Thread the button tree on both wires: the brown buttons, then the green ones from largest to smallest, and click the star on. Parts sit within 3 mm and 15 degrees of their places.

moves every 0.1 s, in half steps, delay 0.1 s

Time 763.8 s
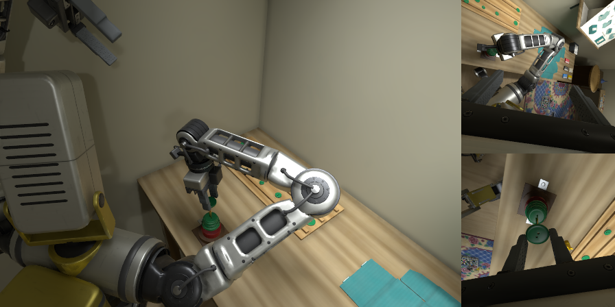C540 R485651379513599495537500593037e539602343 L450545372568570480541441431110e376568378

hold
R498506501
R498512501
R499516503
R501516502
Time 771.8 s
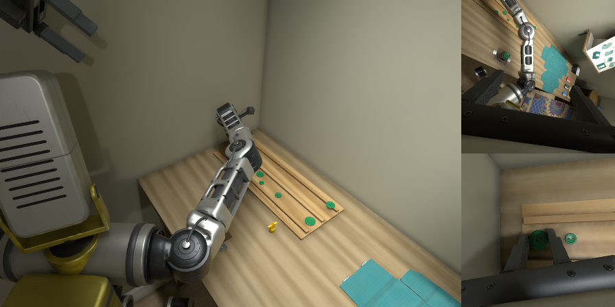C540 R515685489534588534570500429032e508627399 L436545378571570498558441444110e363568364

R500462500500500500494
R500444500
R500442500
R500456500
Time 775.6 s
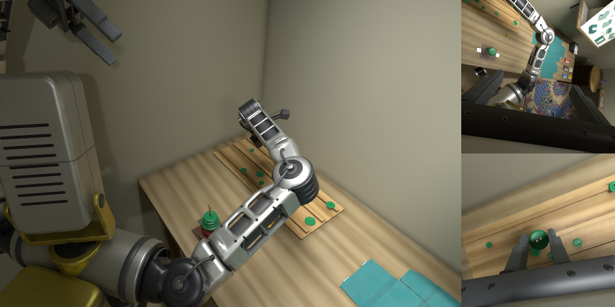C540 R536657438544587522544501410032e534608357 L450545372568570480541441431110e376568378

R431482420498510501500
R431482420498510501500
R432484421498512501500
R430484422498512501500
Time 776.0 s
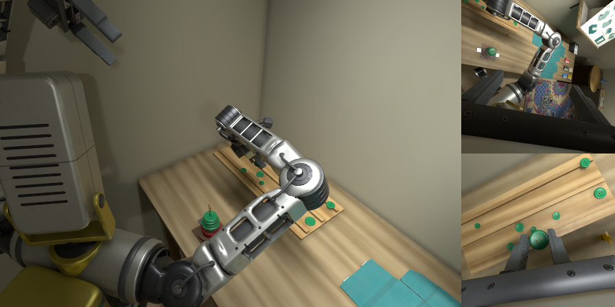C540 R521653421545587519538501407032e535603350 L450545372568570480541441431110e376568378

R429482421498510501500
R429482421498510501500e486470487
R430486422498510501500e481466490
R431488424498508501500e475458489
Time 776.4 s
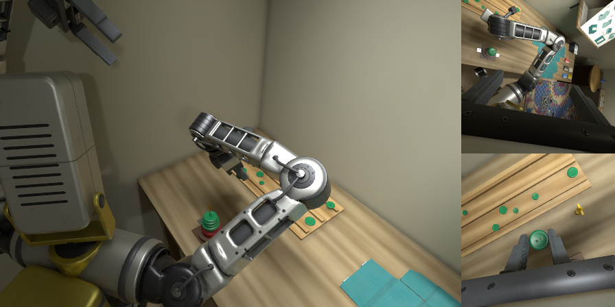C540 R507649404547587516531501405032e534598346 L450545372568570480541441431110e376568378

R436496428498508501500e470454487
R442502434498508501500e470460492
R449508444e477474499
R458510455498504504500e480482502
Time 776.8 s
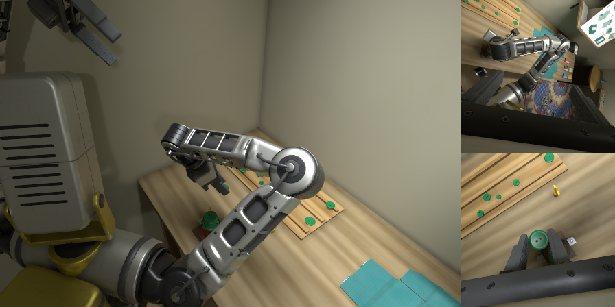C540 R493648389548587513525501403032e528589344 L450545372568570480541441431110e376568378

R469510465
R476508474
R488504486500500500500
hold
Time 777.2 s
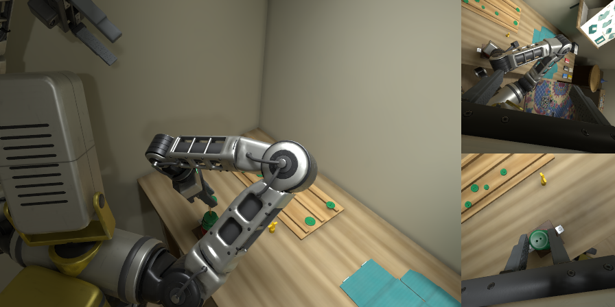C540 R486650381547588511523500403032e524586345 L450545372568570480541441431110e376568378

hold
R500500500
R500502500
R500508500500498500500
R498514501500496500500
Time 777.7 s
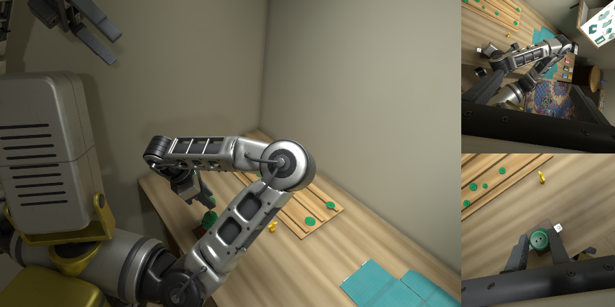C540 R486650380547588511523500403032e524586345 L450545372568570480541441431110e376568378

R498516501
R500516500
R500518500
R500520500
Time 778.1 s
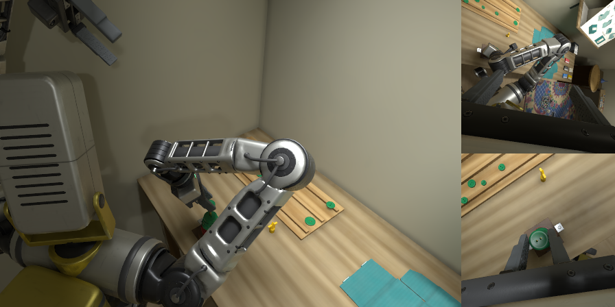C540 R486653380547588512525500403032e524586346 L450545372568570480541441431110e376568378

R500524500
R500528500
R500532500
R500532500
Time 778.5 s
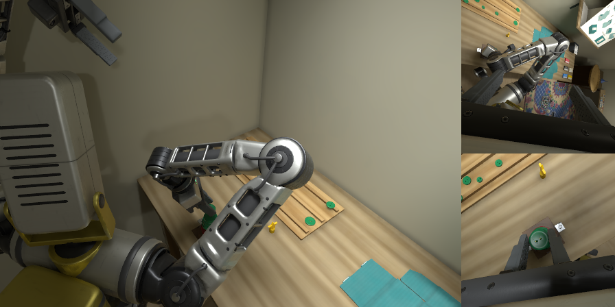C540 R486658380547588512525500403032e524588349 L450545372568570480541441431110e376568378

R500524500
R500518500
R500510500
hold
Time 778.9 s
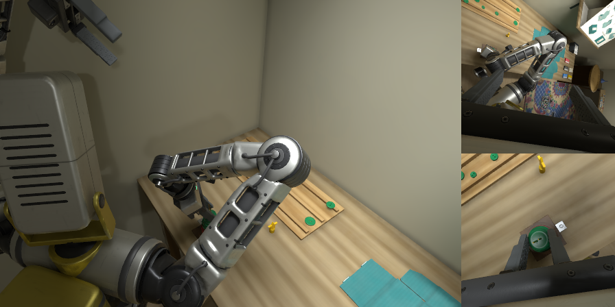C540 R486664380547588512525500403032e524589352 L450545372568570480541441431110e376568378

hold
hold
hold
R500498500
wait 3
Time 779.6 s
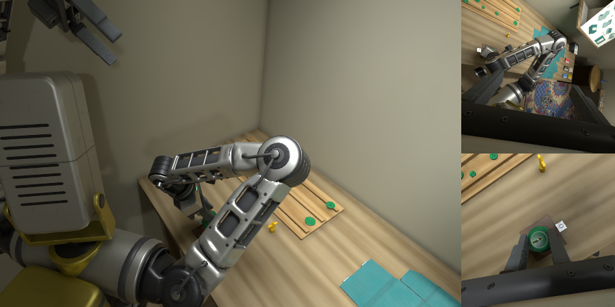C540 R486664380547588512525500403032e524589352 L450545372568570480541441431110e376568378

R500500500500500500510
hold
hold
hold
R500482500
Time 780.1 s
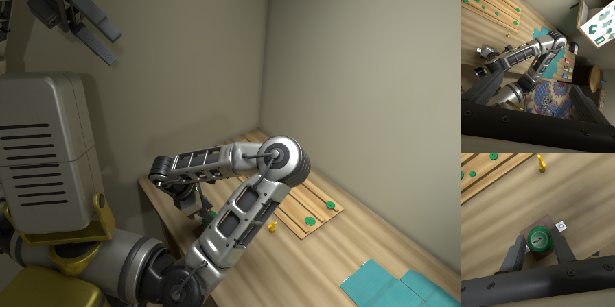C540 R486664380547588512525500403042e524589352 L450545372568570480541441431110e376568378

R500448500
R510424501500498500500
R531418505499496503500
R560440507497490506500
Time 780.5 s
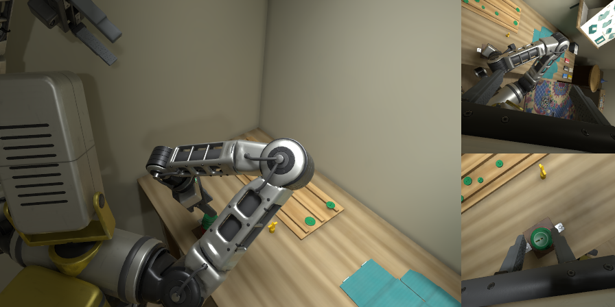C540 R486654380547588513526500403042e525588346 L450545372568570480541441431110e376568378

R589476511495484512500e576556424
R605508514495478515500e582580418
R605528514494472517500
R599542512492470518500
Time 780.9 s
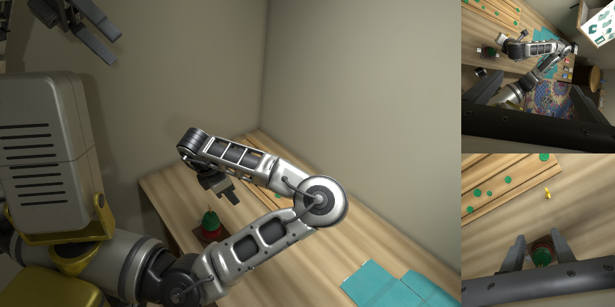C540 R503648383537592514536500407042e540598331 L450545372568570480541441431110e376568378

R596548512489468518500
R592550512489468518500
R592550512487468517500
R592552512487468517500
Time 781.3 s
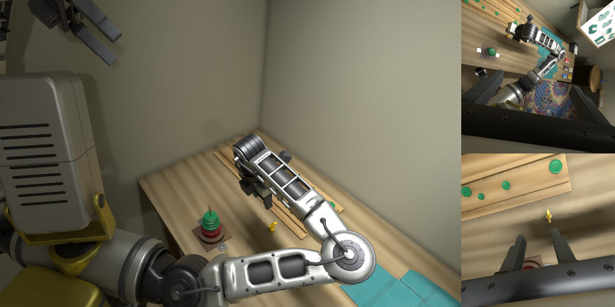C540 R524657385520597514557500418042e550618317 L450545372568570480541441431110e376568378

R594552511486468515500
R594550511486472512500
R588546512487476510500e500500509
R577542509491480508500
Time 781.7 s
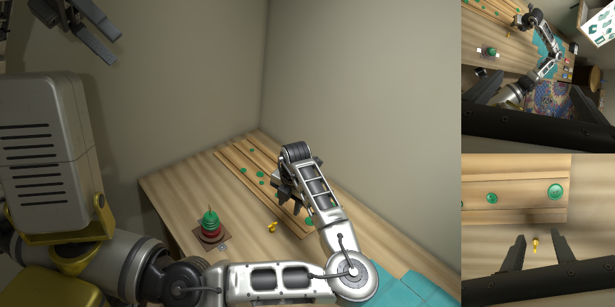C540 R544668387506600506574500432042e551626313 L450545372568570480541441431110e376568378

R565538509493484504500
R550534506495488503500
R533528506
R521518504
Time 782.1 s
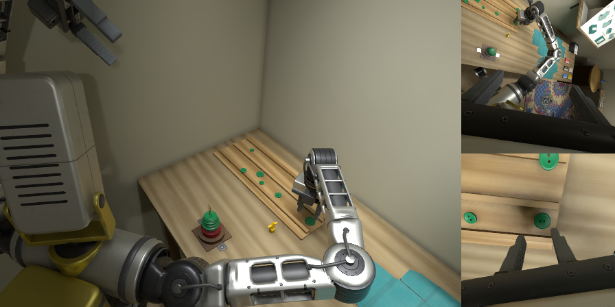C540 R558676389500600500581500442042e551626317 L450545372568570480541441431110e376568378

R510508501500500500500
hold
hold
hold
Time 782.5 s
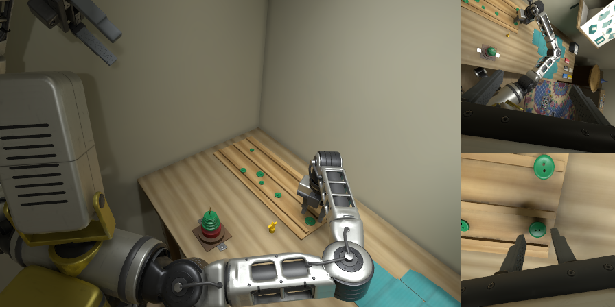C540 R561679389500600500582500442042e551626318 L450545372568570480541441431110e376568378

hold
R498518501
R499534503
R501536502
R500526500
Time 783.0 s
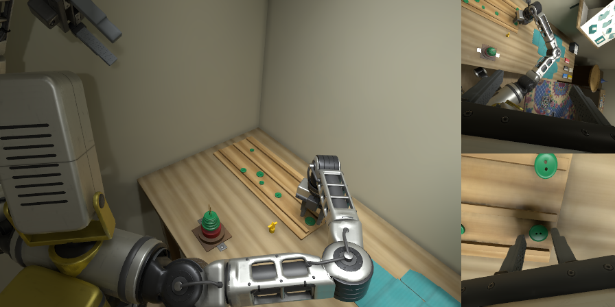C540 R561683389500600500582500442042e552627318 L450545372568570480541441431110e376568378

hold
R500504500
hold
hold
R500500500500500500486
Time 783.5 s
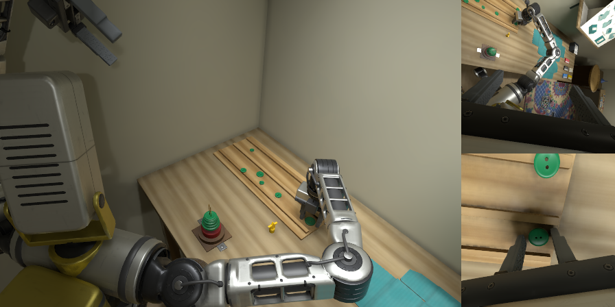C540 R561686389500600500582500442042e552628318 L450545372568570480541441431110e376568378

hold
hold
hold
R500488500500500500494
R497466499
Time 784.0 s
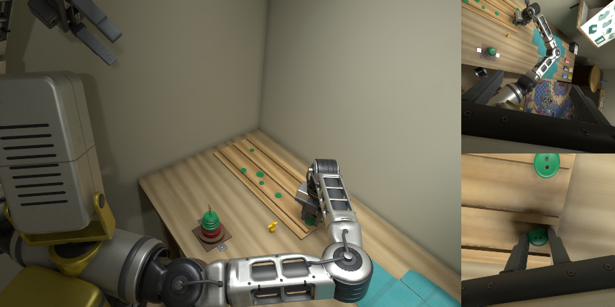C540 R561686389500600500582500442032e552628318 L450545372568570480541441431110e376568378

R483446498
R460438495500502500500
R439438494500504500500
R421446490498506501500
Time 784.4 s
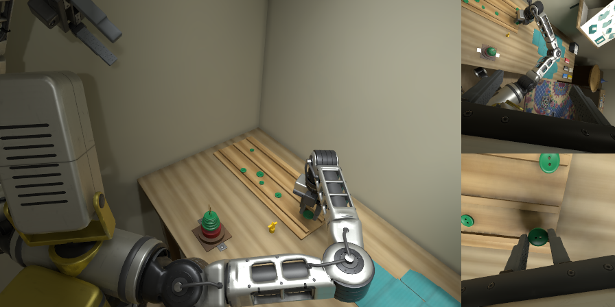C540 R557676389500600501581500442032e551626317 L450545372568570480541441431110e376568378

R408454488498506501500e496478498
R405456487498508501500
R404456488500508500500
R404458488500508500500
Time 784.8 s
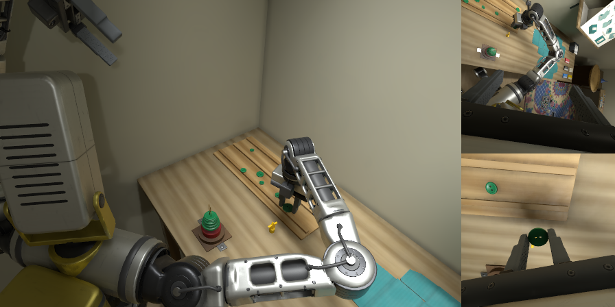C540 R538665387500600500578500438032e551622316 L450545372568571480541441431110e376568378

R404458490498508501500
R404458490499508503500
R404460488501508502500e484456528
R404462488500508500500e480448530
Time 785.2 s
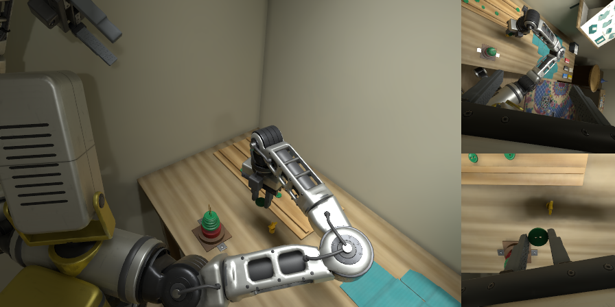C540 R518656384501600500574500433032e549616321 L450545372568570480541441431110e376568378

R406470489498508501500e478450533
R412484491499506503500e478458533
R421496490499504503500
R433504492
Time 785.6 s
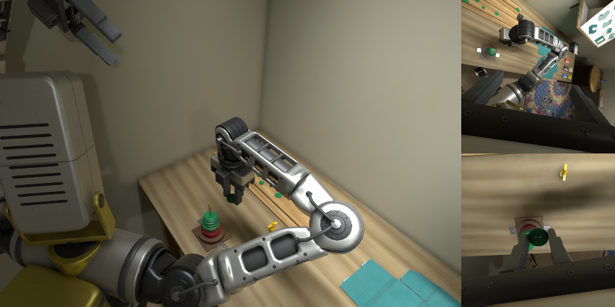C540 R498649381501600500571499429032e544605328 L450545372568570480541441431110e376568378

R446508494501502502500
R459508496
R474506499
hold
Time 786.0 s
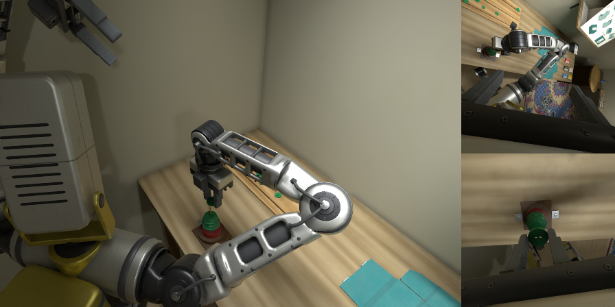C540 R486651380500600500569500428032e541600333 L450545372568571480541441431110e376568378

hold
R500500500
hold
R500504500
R500510500
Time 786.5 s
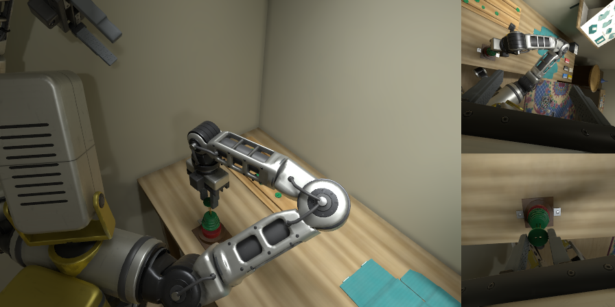C540 R484651380500600500569500428032e540600334 L450545372568570480541441431110e376568378

R500514500
R502516499
R502516499
R500518500
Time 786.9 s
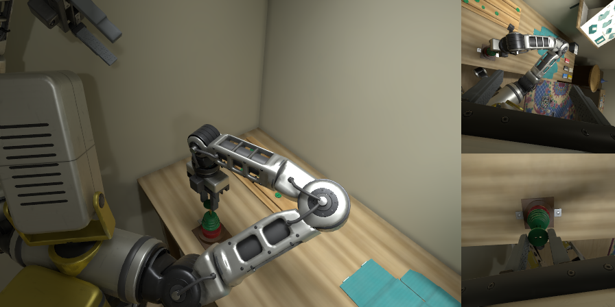C540 R484654380500600500570500428032e541601335 L450545372568570480541441431110e376568378

R500526500
R500540500
R500542500e501508506
R500530500
